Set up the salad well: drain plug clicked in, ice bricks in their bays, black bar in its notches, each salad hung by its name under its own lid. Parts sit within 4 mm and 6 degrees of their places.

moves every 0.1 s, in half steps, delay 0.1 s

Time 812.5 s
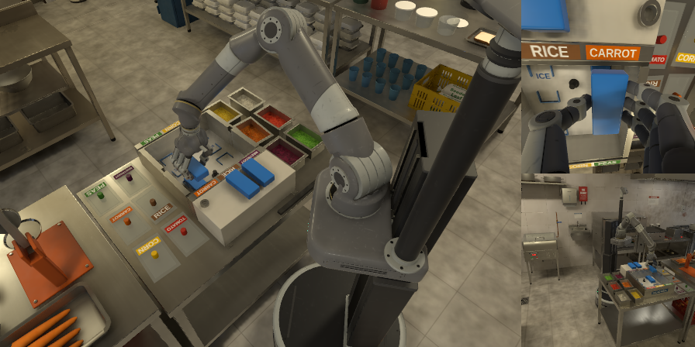C549 R427738476487599499427489433050t500462676i530535678m500535678r470535678e511606461

R422530591502498502500
R432536580
R439538571504498502500
R446544564
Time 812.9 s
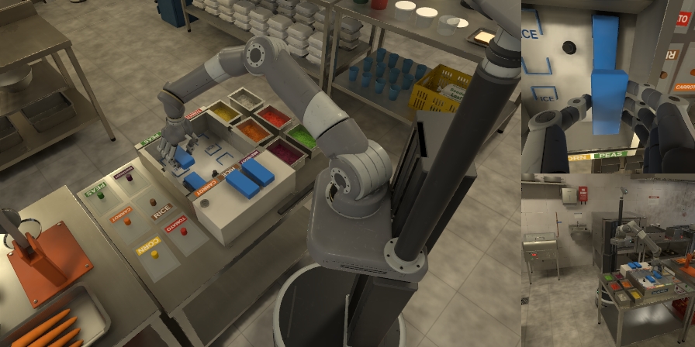C549 R411745496487599498428489432050t500462676i530535678m500535678r470535678e500628467

R453554553
R462560544
R474552527
R486538512
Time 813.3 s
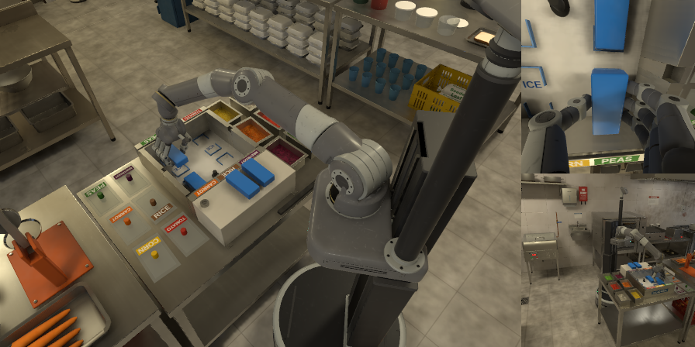C549 R401756508487599498428490431050t500462676i530535678m500535678r470535678e490651465

R494522503
R498512502
hold
hold
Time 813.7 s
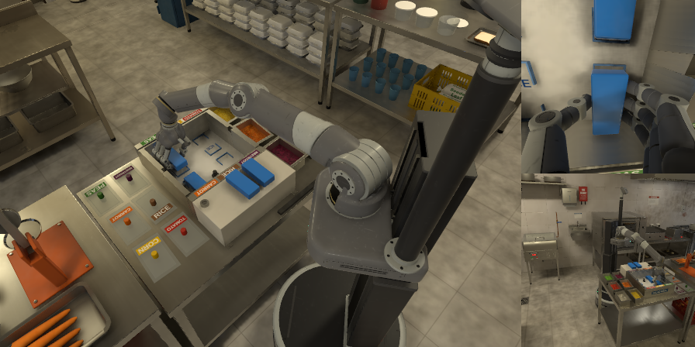C549 R399763510487599499428490431050t500462676i530535678m500535678r470535678e488659463

hold
hold
hold
R496506498
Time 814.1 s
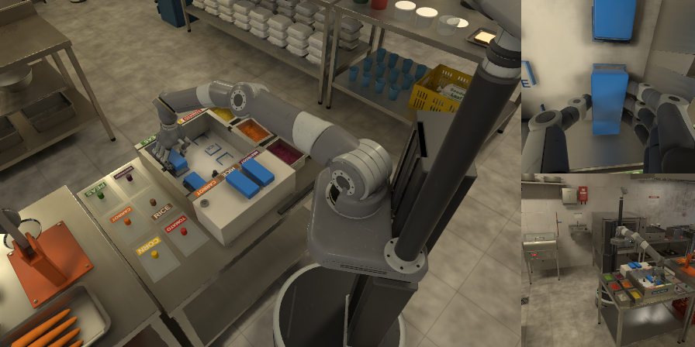C549 R399763510487599499428490431050t500462676i530535678m500535678r470535678e488658463

R494512497500498502500
R494516497
R496514500
R498516498500500500500
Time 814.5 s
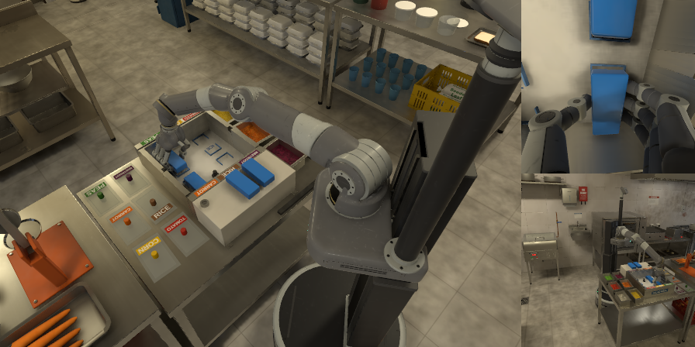C549 R398766509486599499429489431050t500462676i530535678m500535678r470535678e487661463

R500520500t500514497i500492498m500493498r500492498
R500514502t500505499i500497499m500498499r500497499
R500508500t500499500i500501500m500501500r500501500
R500502500500500500500t500498500i500502500m500502500r500502500
